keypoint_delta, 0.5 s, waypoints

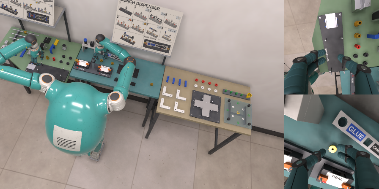R -129 1621 1213, 0 100 0, 95 0 31, 29, tips 0 -24 145, 12 22 147, -12 23 146. L -561 1513 1058, 0 100 0, 39 -1 92, 30, tips 0 24 146, 12 -23 146, -12 -23 146. Base. Camera 2462, 12 87 48, 99 -13 0

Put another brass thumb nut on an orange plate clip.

R502523496495501498504501501t500500500i500499500m500500500 L500500500499500496502500504t500500500i500500500m500500500 B500500500
